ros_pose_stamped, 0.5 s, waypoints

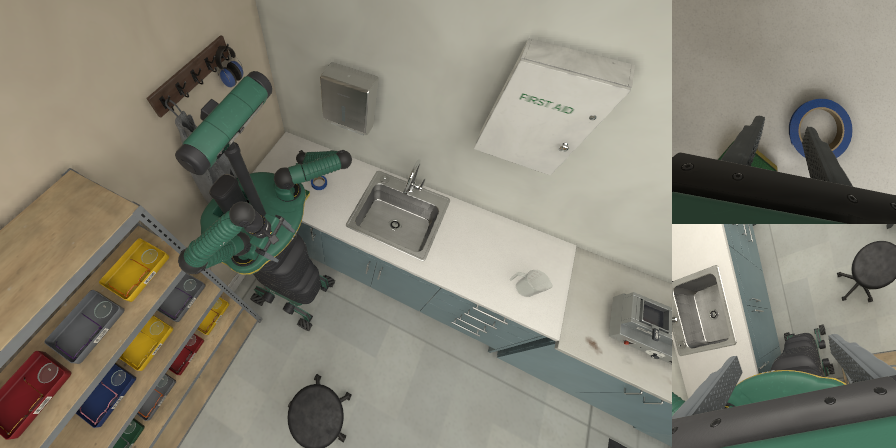R 323 -180 1650, 21 19 -96, -1 -98 -20, 110. L -47 525 1025, -13 26 -96, 89 45 0, 50. Base. Camera 729 -506 2669, -23 42 -88, 89 45 -2
right_pose: {position: {x: 0.3226, y: -0.1796, z: 1.6502}, orientation: {x: -0.989, y: 0.016, z: -0.104, w: 0.100}}
right_gripper: {position: 0.1100}
left_pose: {position: {x: -0.0474, y: 0.5250, z: 1.0254}, orientation: {x: -0.518, y: -0.843, z: -0.076, w: 0.125}}
left_gripper: {position: 0.0497}
base: {forward: 0.0000, left: 0.0000, turn_left: 0.000}

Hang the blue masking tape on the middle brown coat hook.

right_pose: {position: {x: 0.3227, y: -0.1800, z: 1.6502}, orientation: {x: -0.989, y: 0.016, z: -0.105, w: 0.100}}
left_pose: {position: {x: -0.0328, y: 0.5296, z: 0.9948}, orientation: {x: -0.518, y: -0.843, z: -0.076, w: 0.125}}
left_gripper: {position: 0.0494}
base: {forward: -0.0009, left: 0.0001, turn_left: 0.000}
